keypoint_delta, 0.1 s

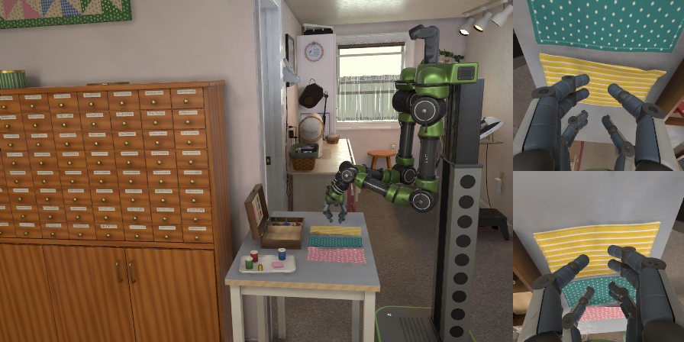R 368 718 2021, 2 100 -9, 99 -3 -16, 26, tips 0 -22 145, 12 21 146, -12 21 146. L 355 718 1945, 5 100 8, -99 3 17, 26, tips 0 22 145, 12 -21 147, -12 -21 146. Base. Camera 1595, -1 23 97, 100 4 0

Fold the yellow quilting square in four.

R500507500496501501505500498t500498500i500502500m500503500 L500507500495501500504500498t500502500i500498500m500497500 B500500500
